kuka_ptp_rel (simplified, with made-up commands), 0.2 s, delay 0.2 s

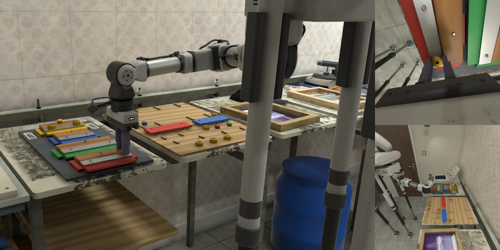R joints 26 83 -98 121 80 -87 5, 575 233 49, 0 0 -100, 100 1 0, 25. Torso joints 667. Base. Camera -467 753 478, 78 -56 -29, -58 -82 3

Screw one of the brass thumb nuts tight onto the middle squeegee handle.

PTP_REL {A1 0.27, A2 -2.16, A3 1.20, A4 0.03, A5 -1.19, A6 -2.13, A7 22.86}
GRIP(0.4)
